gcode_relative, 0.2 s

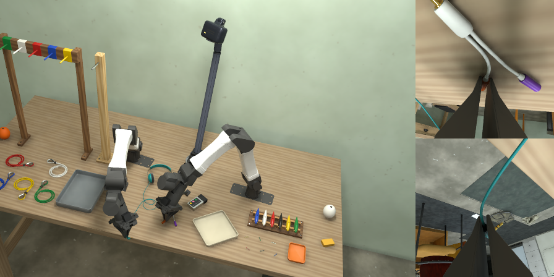R 539 -105 63, 23 47 -85, -88 48 2, 6. L 361 -2 14, 46 -27 -85, 42 91 -6, 8. Camera 1550 431 1502, -75 -19 -63, -31 94 9

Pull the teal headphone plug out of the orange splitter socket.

T1 G91 G1 X0.0 Y0.0 Z0.0 A0.0 B0.0 C0.0 S0.0
T2 G91 G1 X-0.4 Y0.1 Z0.0 A0.0 B0.0 C0.0 S0.0
